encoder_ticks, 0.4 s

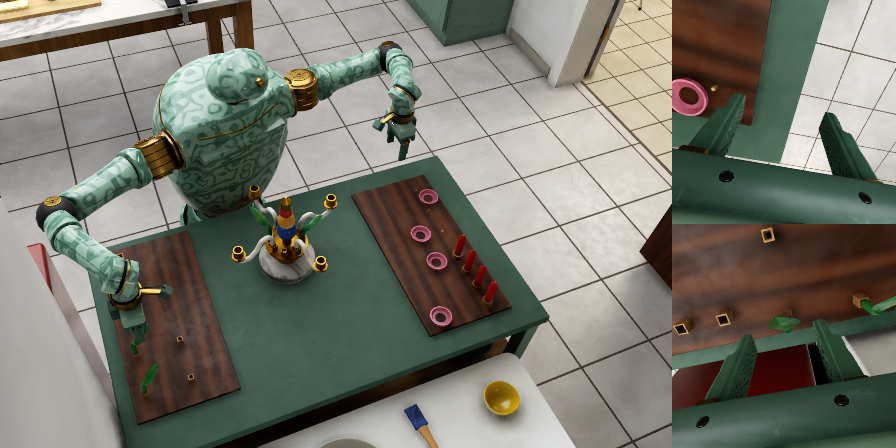R joints 145 74 -117 87 -125 126 -107, 500 -505 143, 0 -1 -100, 96 -27 0, 54. L joints 114 87 -78 125 -128 135 -116, 394 398 123, 0 0 -100, -96 27 0, 70. Torso joints 177. Base. Camera 1358 -664 1509, -47 41 -78, 62 79 4
3696,2886,718,3042,623,3481,835,54,3348,3038,1165,3472,589,3585,724,70,177,0,0,2048

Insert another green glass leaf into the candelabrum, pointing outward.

3623,2913,732,3070,655,3388,888,54,3348,3038,1165,3472,589,3585,724,70,177,0,0,2048
